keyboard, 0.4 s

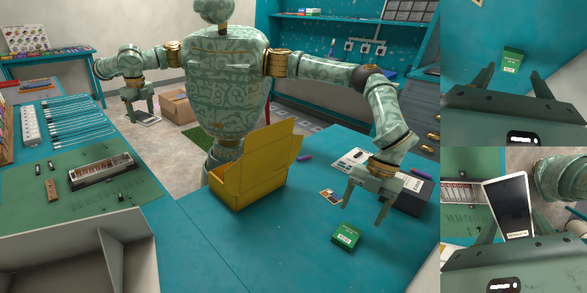R -297 384 836, 1 100 1, 62 -1 78, 71. L 374 495 455, -22 95 -23, 72 0 -70, 76. Base. Camera 578, 0 53 85, 100 1 0

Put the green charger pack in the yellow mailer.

R> x8 B 10 -6 0.0
